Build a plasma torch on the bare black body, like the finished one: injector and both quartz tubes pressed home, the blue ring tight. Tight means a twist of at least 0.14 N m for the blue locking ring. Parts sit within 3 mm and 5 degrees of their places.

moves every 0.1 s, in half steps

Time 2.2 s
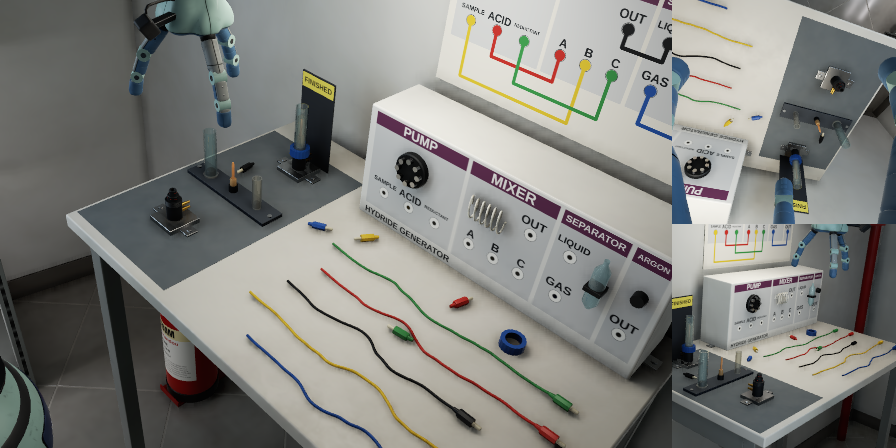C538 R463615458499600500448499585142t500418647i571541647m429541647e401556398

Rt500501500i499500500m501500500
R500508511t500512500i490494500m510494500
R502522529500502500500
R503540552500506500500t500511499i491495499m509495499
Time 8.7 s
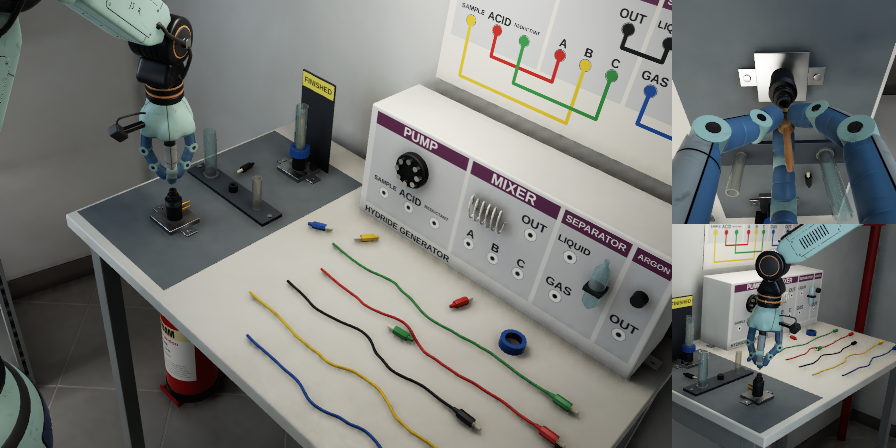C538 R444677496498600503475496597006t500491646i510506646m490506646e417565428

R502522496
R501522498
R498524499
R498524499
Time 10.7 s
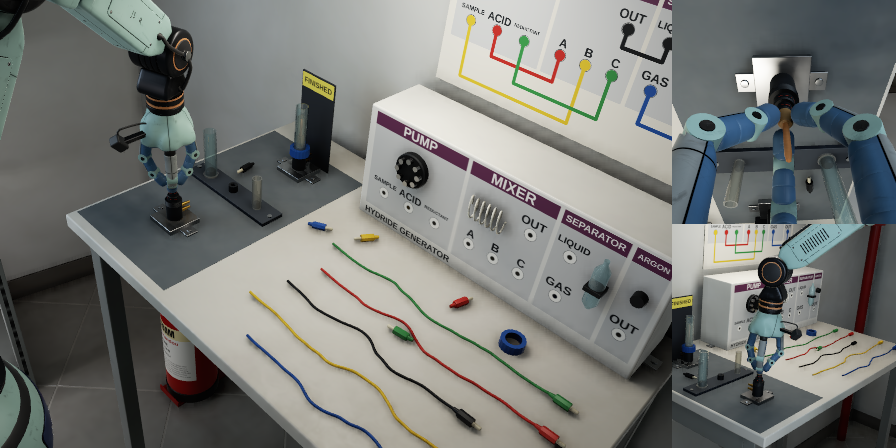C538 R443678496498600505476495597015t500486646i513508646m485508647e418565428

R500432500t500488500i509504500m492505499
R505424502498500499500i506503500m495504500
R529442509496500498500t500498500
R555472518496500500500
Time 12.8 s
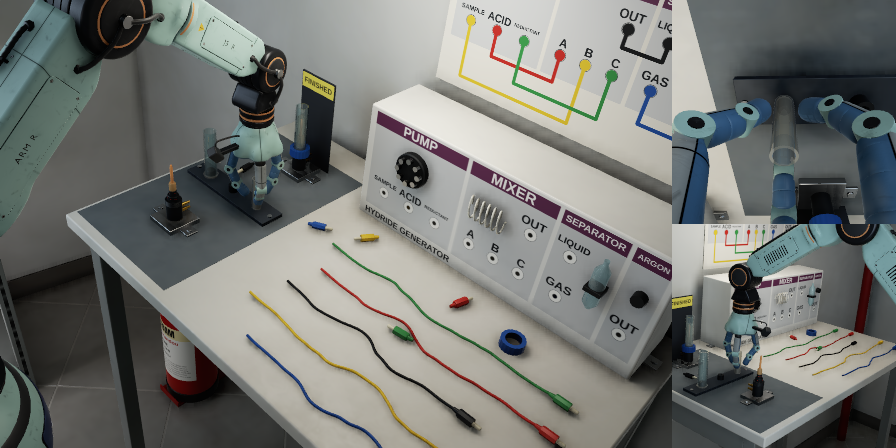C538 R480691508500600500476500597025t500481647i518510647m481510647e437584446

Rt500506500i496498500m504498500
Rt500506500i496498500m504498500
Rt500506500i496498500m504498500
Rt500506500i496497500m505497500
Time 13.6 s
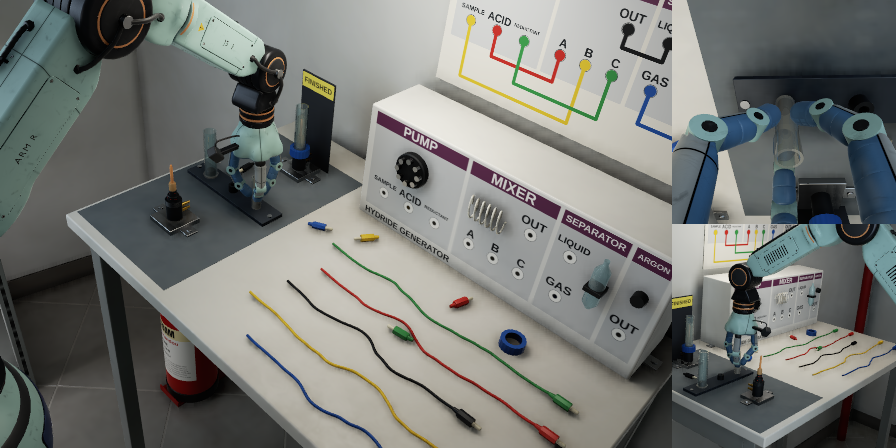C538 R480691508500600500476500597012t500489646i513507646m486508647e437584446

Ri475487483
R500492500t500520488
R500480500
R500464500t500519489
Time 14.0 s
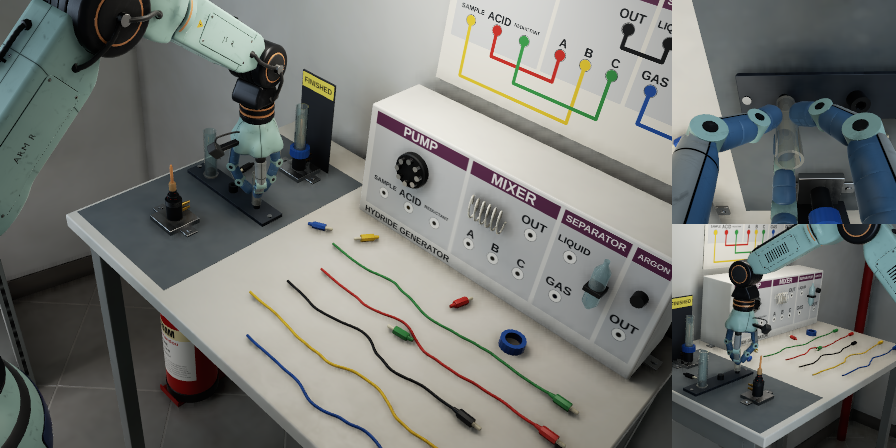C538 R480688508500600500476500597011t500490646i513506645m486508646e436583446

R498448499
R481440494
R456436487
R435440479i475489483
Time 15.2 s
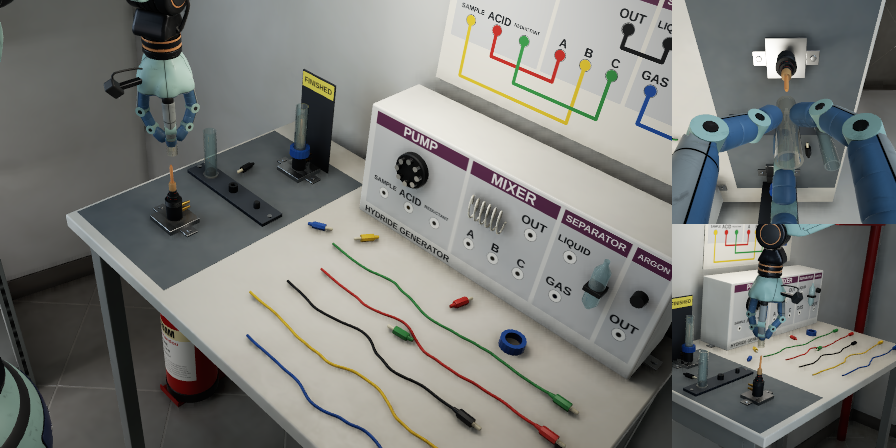C538 R444658496501600500476500597011t500490646i512507645m486508646e414562422

R494508499
hold
Rt500518489i475490483
hold
R499506497502500501500
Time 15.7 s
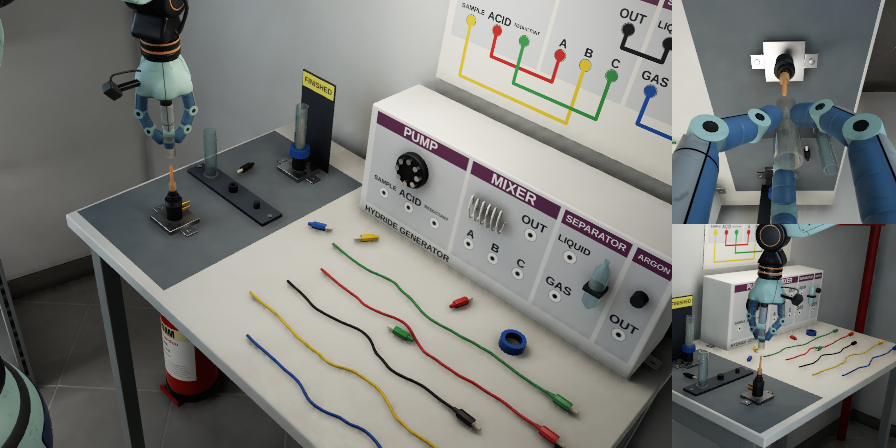C538 R444658496500600500476500597011t500490646i512507645m486508646e414562422

R499514493507500499500
R499522493508500497500
R500528496
R500536500
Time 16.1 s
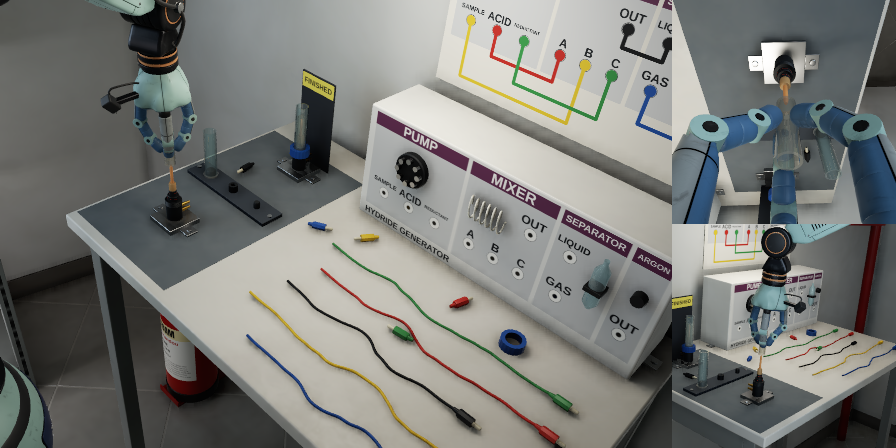C538 R443663495501600504476496597011t500490646i512507645m486508646e414561421

R501544503
R500540500
R498528499
R500522500
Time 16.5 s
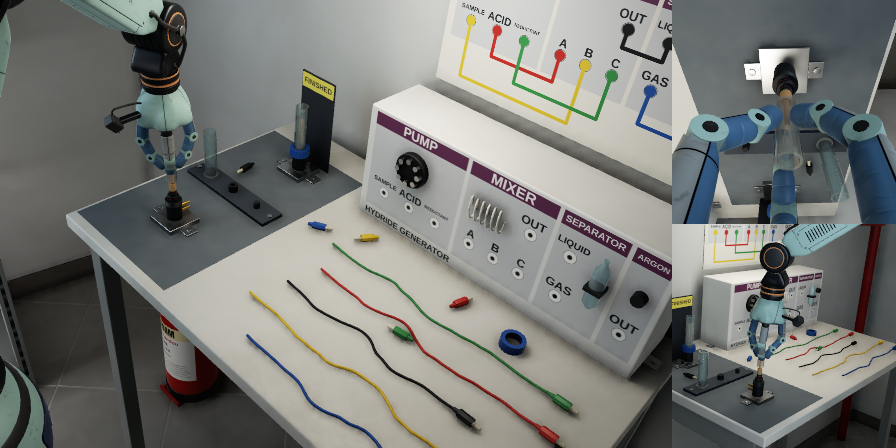C538 R443671495501600504476497597011t500490646i512507645m485508646e415563424

R500520500
R500520500
R500518500t499518490i475490484m528486480
R500520500
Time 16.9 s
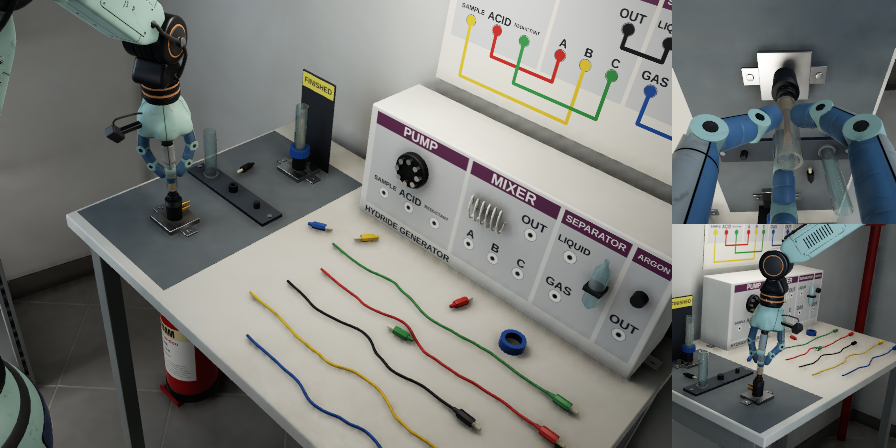C538 R443676495501600504476497597011t500490646i512508645m485508646e416564426

R500520500
R500518500
R500518500
R500520500
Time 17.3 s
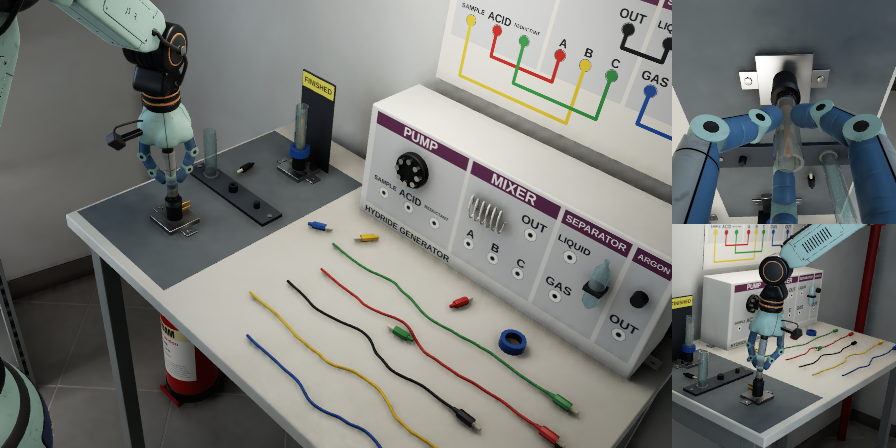C538 R443679495501600504476496597011t500490646i512508645m486508646e417565428

R500520500
R500512500t500519488i477486483m526485482
R500502500
R500496500
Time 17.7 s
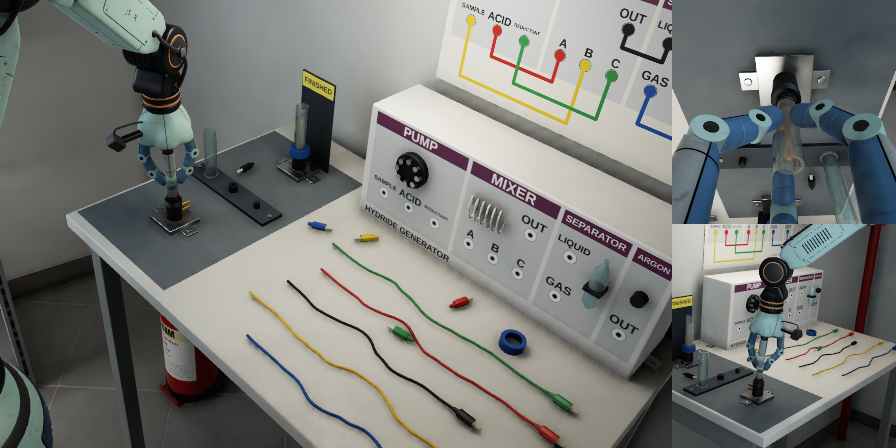C538 R443679495501600504476496597011t500490645i512507645m485508646e417565428

R500492500
R500492500
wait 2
R500496500t500510495i487493493m515492492
Rt500501500i499500500m501500500
R500498500t500498500i502501500m498501500
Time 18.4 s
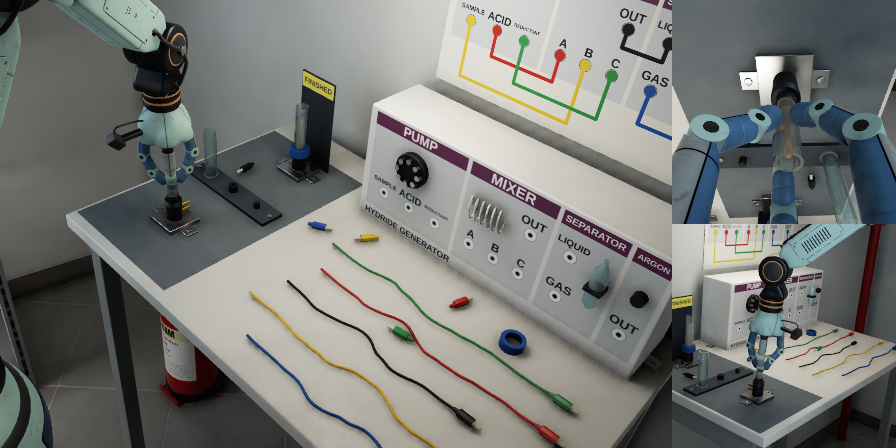C538 R443678495501600504476497597012t500489646i513507646m484508647e417565427

R500494500t500496500i503502500m497502500
R500476500t500487499i509505499m492505499
R500454500t500483499i513508500m489507499
R500432504t500487500i509505501m494504500
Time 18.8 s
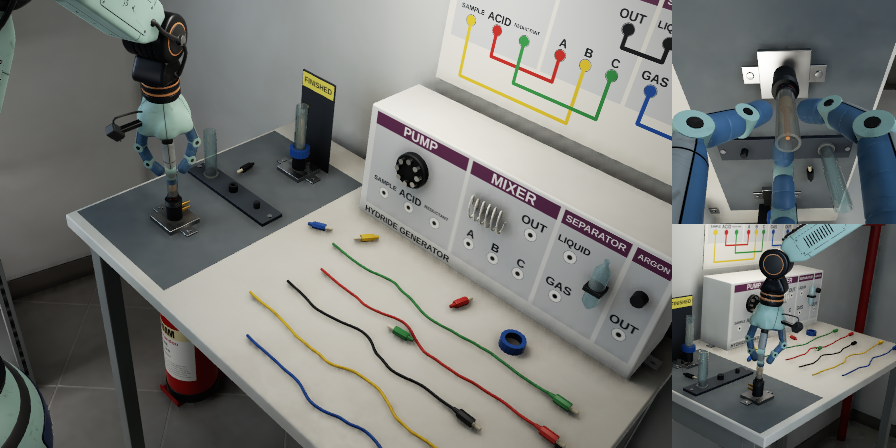C538 R444673496501600504476496597031t500478646i520511645m478512646e416563425

R502424514497500501500t500494501i504503501
R513450543t500499501
R523484576497500501500m501500500
R530506599495500502500m501500500
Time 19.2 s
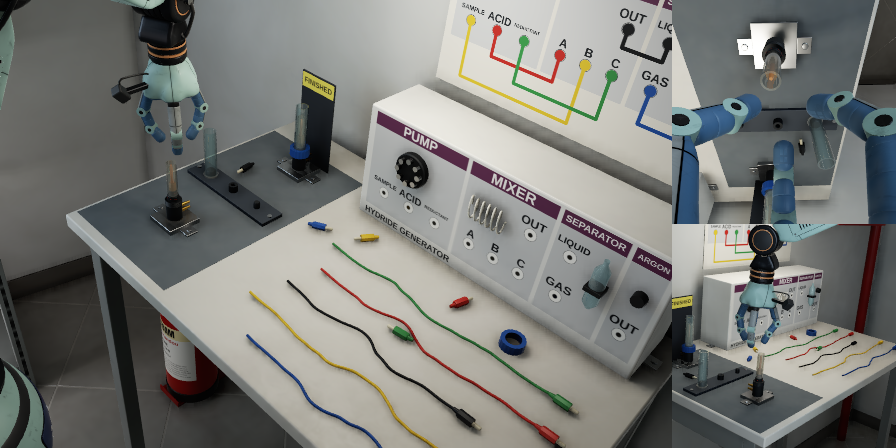C538 R446662505501600503476498597041t500472646i524514646m475514646e417565429

R532514604
R533518602498500499500
R530522595
R522540573500500500500
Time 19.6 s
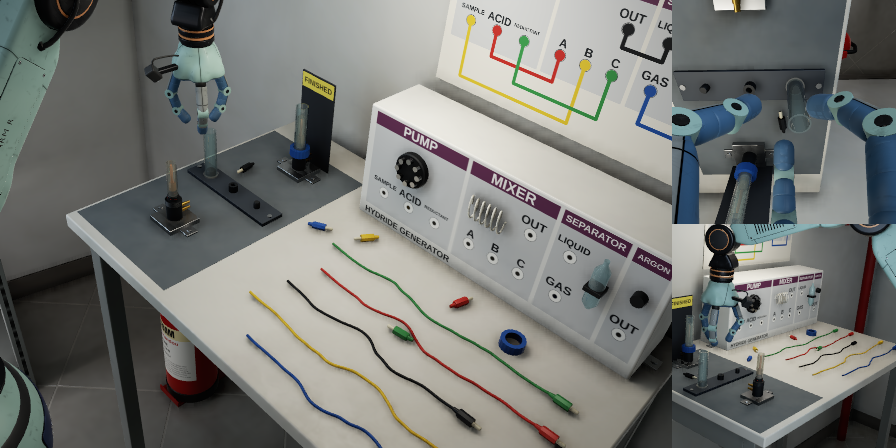C538 R453665527500600500476500597040t500472646i524514646m476514646e423579449

R513562543
R506582520
R502588505
R501574498
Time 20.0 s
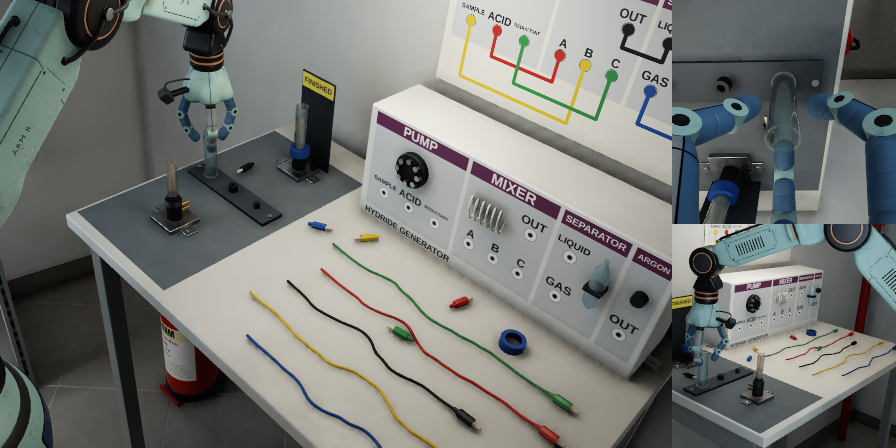C538 R455681533500600499476501597040t500472646i524514646m476514646e426588458

R499550497
R498526499
hold
R500500500
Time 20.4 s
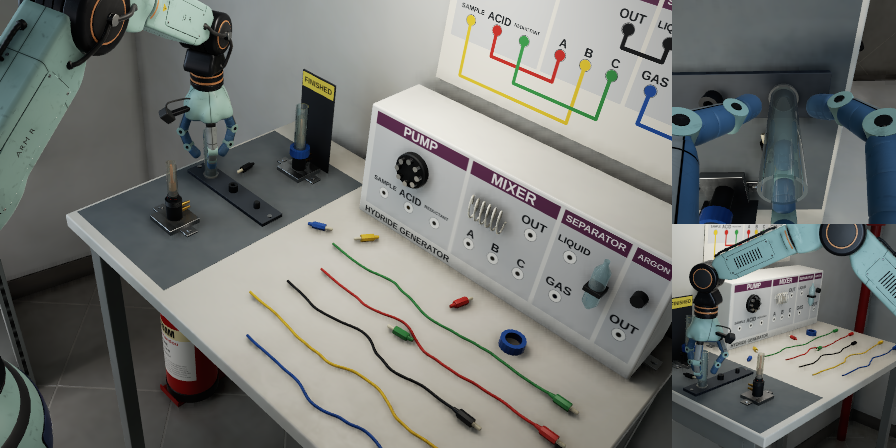C538 R455688533500600500476500597040t500472646i524514646m476514646e427590459

hold
Rt500505500i497498500m504498500
hold
Rt500505500i497498500m504498500
Rt500505500i496498500m504498500
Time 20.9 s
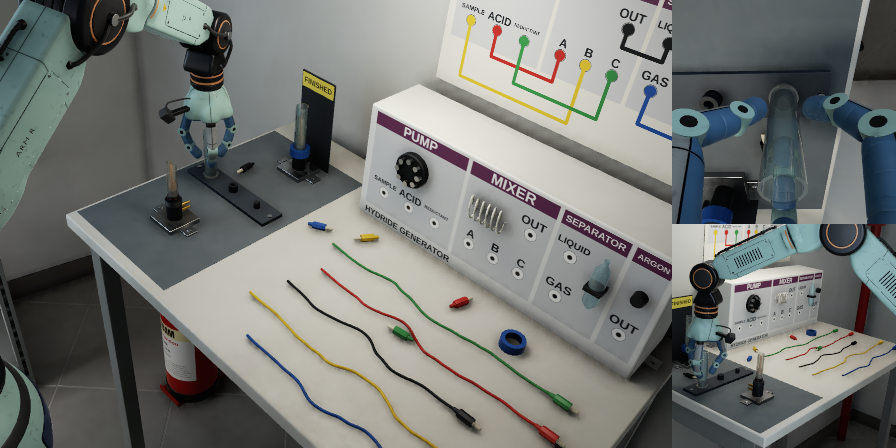C538 R455688533500600500476500597033t500477646i522513646m479512646e427590459

Rt500505500i497498500m504498500
Rt500505500i496498500m504497500
Rt500505500i496498500m504497500
Rt500503500i496498500m504497500
Rt500499500i496498500m500500499
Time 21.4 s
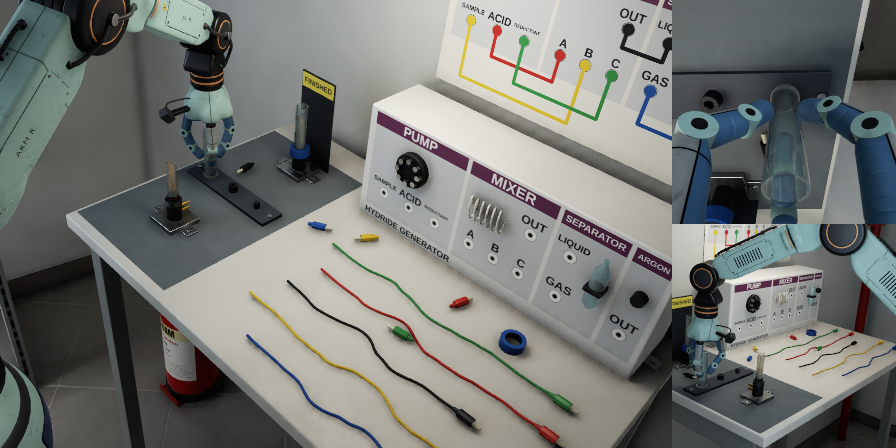C538 R455688533500600500476500597023t500482647i517510647m483510647e427590459

Rt500508496i491495496m510494495
Rt500517492i482489489m520488488
Rt500517491i482489488m521488488
R500498500t500515493i483490490m519489489
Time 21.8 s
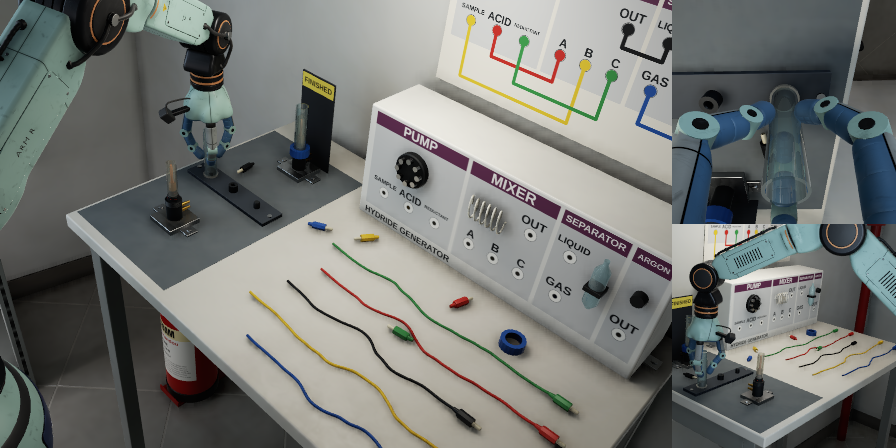C538 R455688533500600500476500597020t500484646i516508646m484510646e427590459

R500488500i483491490
R500472500
R501454498i483492490
R498440490
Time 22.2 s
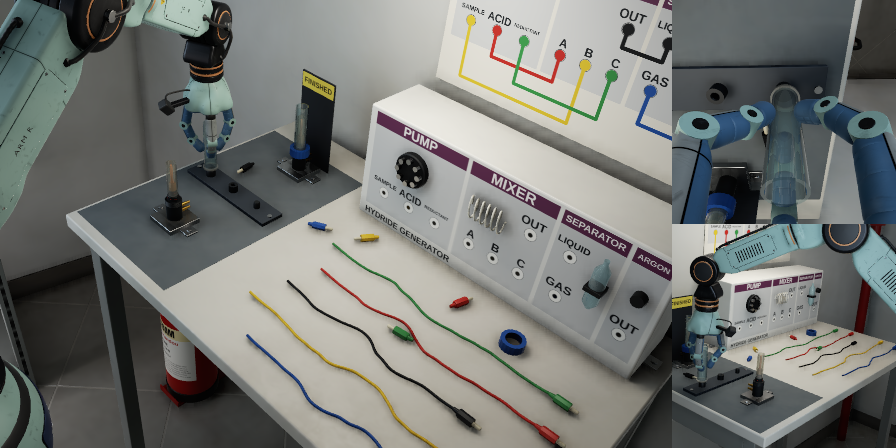C538 R455682533500600500476500597019t500484646i516508646m484510646e426587457

R491436467
R482438443
R476438426t500515493i481491490m520487488
R475438419t500517491i479489487m523486486
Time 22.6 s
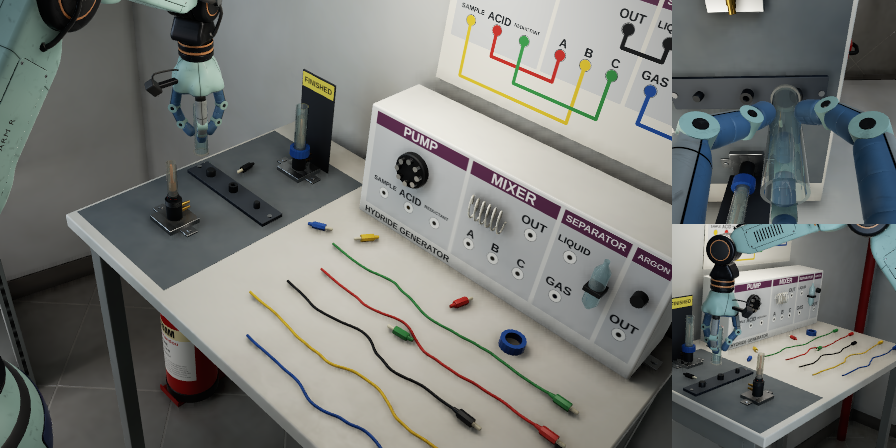C538 R452669522500600500476500597019t500484646i516509646m484510646e422576445

R475440419t500519489i477488485m525485483
R474442420t500520489i476487484m526484482
R476444421
R479454429i475488484
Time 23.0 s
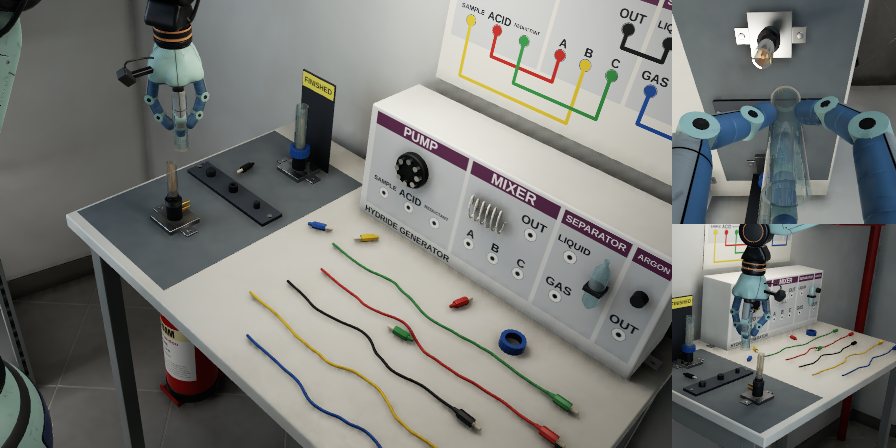C538 R446656504500600501476499597019t500485646i516509645m484510646e416564427

R484482449
R490508469
R497512488t500517491i478490487m524486485
Rt500513494i483492491m519488489
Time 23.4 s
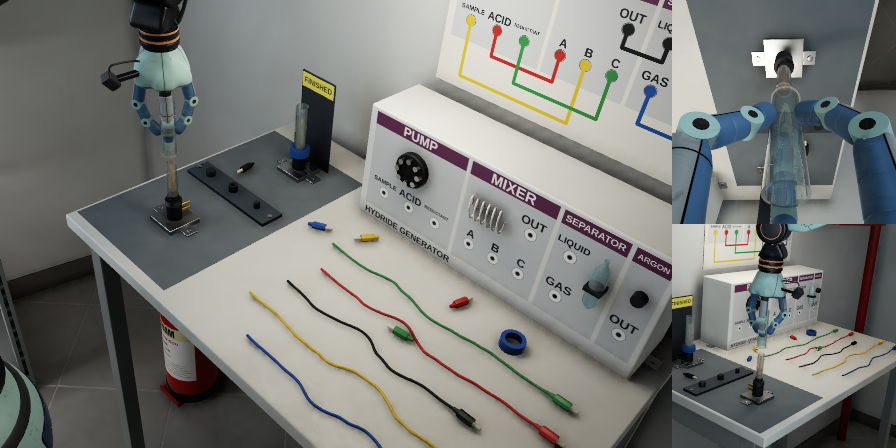C538 R443655496500600500476500597019t500485646i515509645m484509646e413561421

R501500498
hold
R500502500
R499510497501500498500
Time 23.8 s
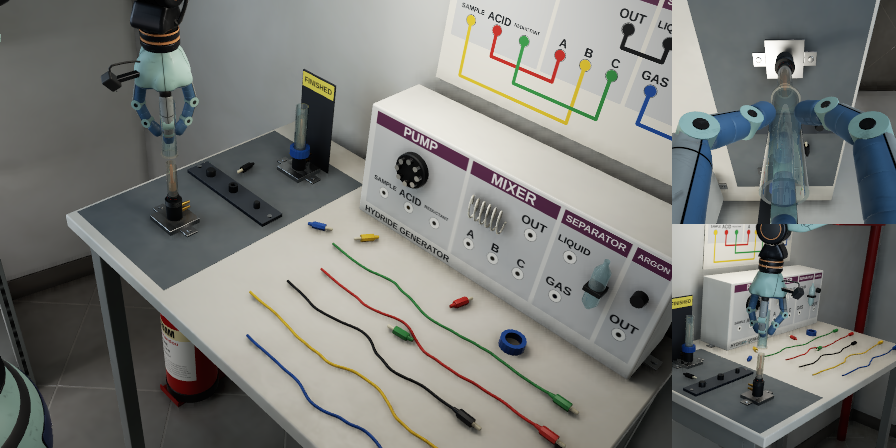C538 R444655496500600500476500597019t500484646i516509646m483509646e414561421

R500520496503500497500
R499526497
R500526500
R500516500
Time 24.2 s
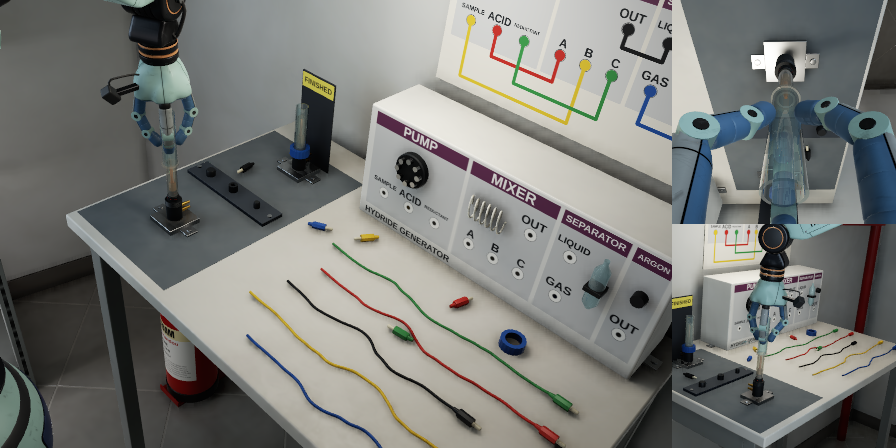C538 R443660496501600501476499597019t500484646i516509646m483509646e414562421

hold
R500500500i482493491m520489489
hold
R500504500
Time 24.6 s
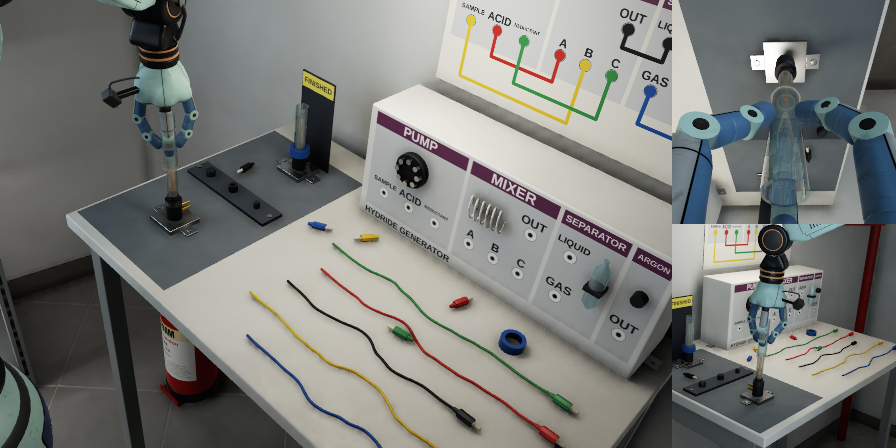C538 R444661496501600501476499597020t500484646i515509646m483509646e414562421

R500524500
R500546500
R499556502
R500554500t500514492i481491489m521488487
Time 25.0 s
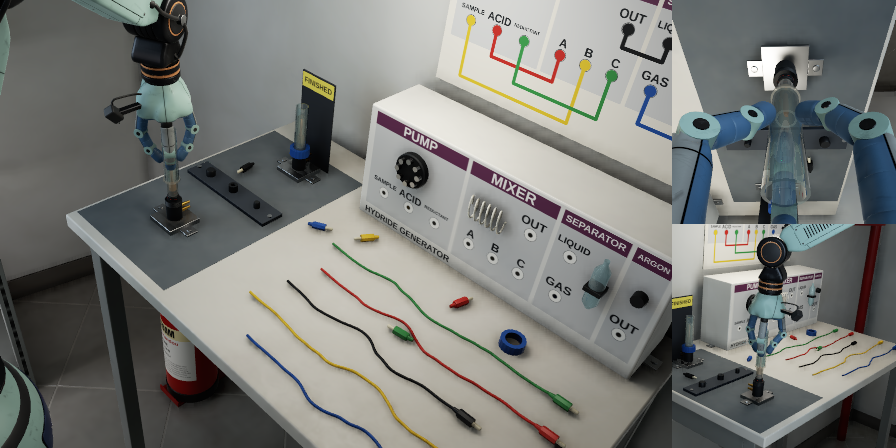C538 R443669496501600501476499597020t500484646i515510646m483510646e415563425

R500540500
R498528499t500516491i479490487m524486485
R498522499t499513494i482492490m520488488
R500520500
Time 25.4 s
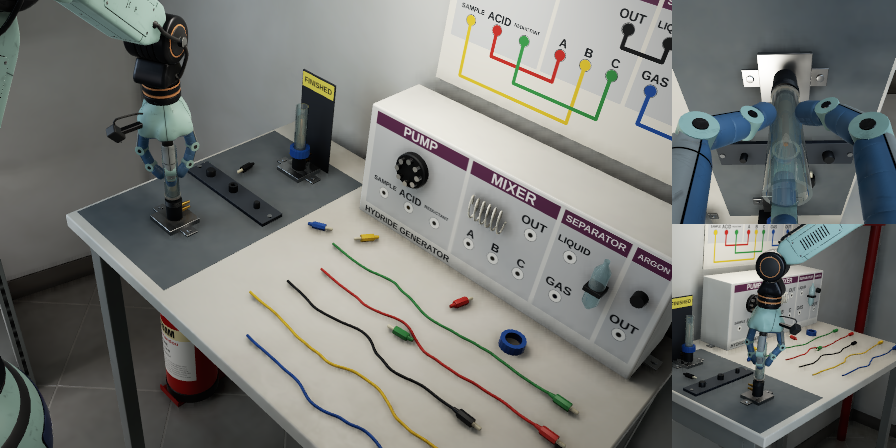C538 R443677496501600501476499597019t500484646i515510646m483510646e417565428

R500522500
R500522500
R499520497t499515492i480491489m523488486
Rt499517491i478490487m525486484
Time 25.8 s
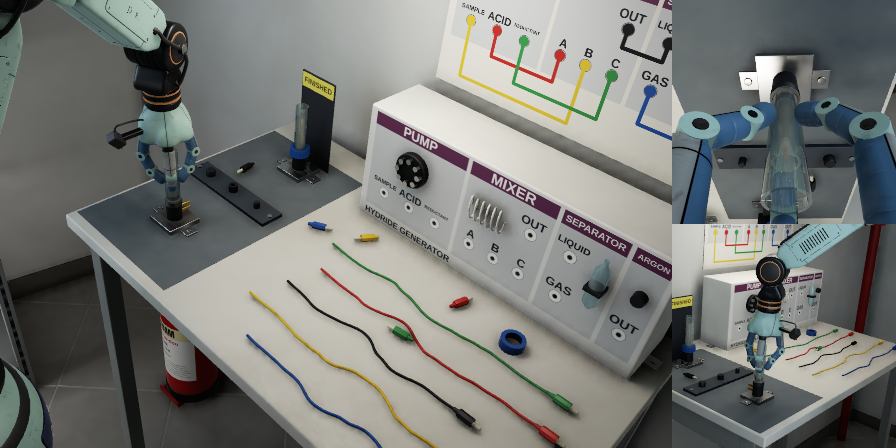C538 R443679496501600502476498597019t500485645i515509645m483509646e417565429

R500508500t500519490i477486486m527485483
R500500500t500519490
R500496500
R500492500i477487485m527486483
